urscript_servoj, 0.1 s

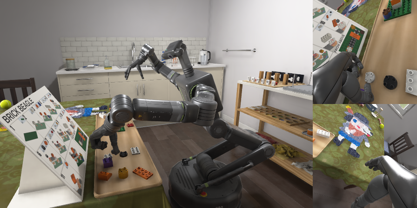R joints 147 62 -78 120 -86 99 -122, 474 -242 207, 0 0 -100, 100 0 0, 96, tips 15 -12 123, 21 106 124, 4 106 125, -13 107 122, -28 104 102. L joints 120 71 -89 62 117 -75 -51, 606 511 29, 0 0 -100, -75 66 0, 26, tips 17 -18 107, 16 -76 108, 6 -44 74, -10 -40 66, -21 -39 60. Torso joints 65. Base. Camera 507 1195 403, -13 -96 -27, -99 14 -2
servoj([2.5574, 1.0765, -1.3684, 2.0941, -1.5076, 1.7235, -2.1206]) # right
rq_move(0) # right
set_thumb([0.015, -0.012, 0.123]) # right
set_index([0.021, 0.106, 0.124]) # right
set_middle([0.004, 0.106, 0.125]) # right
set_ring([-0.013, 0.107, 0.122]) # right
set_little([-0.028, 0.104, 0.102]) # right
servoj([2.1014, 1.2306, -1.5527, 1.0780, 2.0403, -1.3122, -0.8978]) # left
rq_move(185) # left
set_thumb([0.017, -0.018, 0.107]) # left
set_index([0.016, -0.076, 0.108]) # left
set_middle([0.006, -0.044, 0.074]) # left
set_ring([-0.010, -0.040, 0.066]) # left
set_little([-0.021, -0.039, 0.060]) # left
set_torso([0.065])
set_base([0.000, 0.000, 0.0000])

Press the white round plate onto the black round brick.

servoj([2.0699, 1.2301, -1.5511, 1.0752, 2.0466, -1.2938, -0.9196]) # left
set_index([0.016, -0.075, 0.107]) # left
set_middle([0.006, -0.044, 0.075]) # left
